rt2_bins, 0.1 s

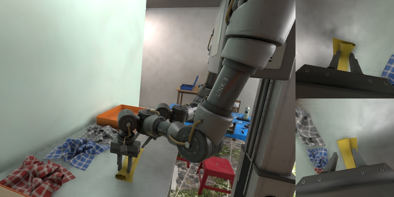R 419 -50 52, 50 4 -87, -86 -7 -50, 46. L 417 136 27, 0 0 -100, 100 8 0, 29. Base. Camera 201 670 452, 25 -94 -21, -96 -27 8

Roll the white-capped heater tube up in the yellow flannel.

0 128 128 129 126 139 128 132 128 128 128 128 128 128 194 128 128 128
